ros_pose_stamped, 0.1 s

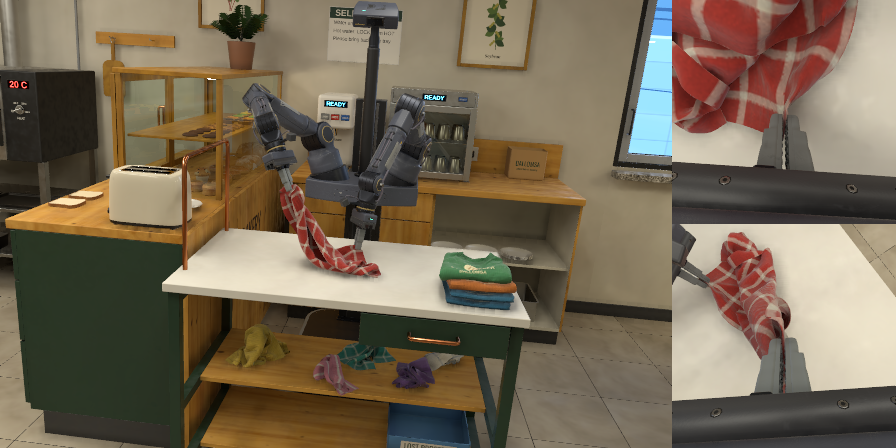R 628 -200 1041, 24 43 -87, 88 -48 0, 3. L 555 33 840, 14 -12 -98, -88 -47 -7, 3. Base. Camera 2503 169 1452, -96 -11 -27, -13 99 6
right_pose: {position: {x: 0.6282, y: -0.2002, z: 1.0409}, orientation: {x: -0.833, y: -0.493, z: -0.217, w: 0.128}}
right_gripper: {position: 0.0025}
left_pose: {position: {x: 0.5554, y: 0.0326, z: 0.8396}, orientation: {x: 0.851, y: -0.516, z: 0.092, w: 0.017}}
left_gripper: {position: 0.0028}
base: {forward: 0.0000, left: 0.0000, turn_left: 0.000}

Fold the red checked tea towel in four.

right_pose: {position: {x: 0.6257, y: -0.2025, z: 1.0450}, orientation: {x: -0.833, y: -0.493, z: -0.215, w: 0.126}}
right_gripper: {position: 0.0027}
left_pose: {position: {x: 0.5576, y: 0.0370, z: 0.8619}, orientation: {x: 0.845, y: -0.527, z: 0.088, w: 0.022}}
left_gripper: {position: 0.0047}
base: {forward: 0.0000, left: -0.0002, turn_left: 0.000}
